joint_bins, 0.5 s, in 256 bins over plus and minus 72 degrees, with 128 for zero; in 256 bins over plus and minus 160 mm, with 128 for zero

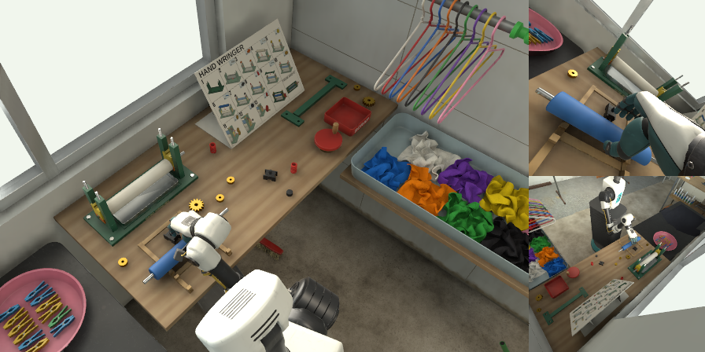R joints 32 10 132 -1 -109 14, 495 -290 66, 14 -4 -99, 96 -26 14, 56, tips 15 12 124, 21 82 125, 4 82 125, -13 83 122, -27 85 109. Torso joints 194. Base. Camera -35 236 1255, 28 -56 -78, -89 -45 0

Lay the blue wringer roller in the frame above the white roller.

119 127 126 127 139 129 148 128 128 128 128 128 128 128 128 128 128 128 128 128 128 128 128 128 128 128
